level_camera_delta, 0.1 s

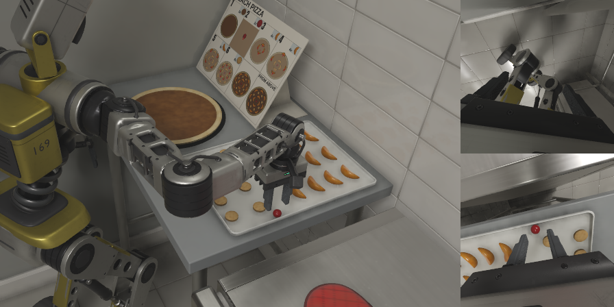R 146 812 859, 0 100 0, -88 0 -47, 39. L -450 1040 1236, 17 97 -17, 98 -16 8, 110. Base. Camera 1722, 3 62 79, 100 -4 0

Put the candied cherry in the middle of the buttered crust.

R501505500500500500500 L500500500 B500500500
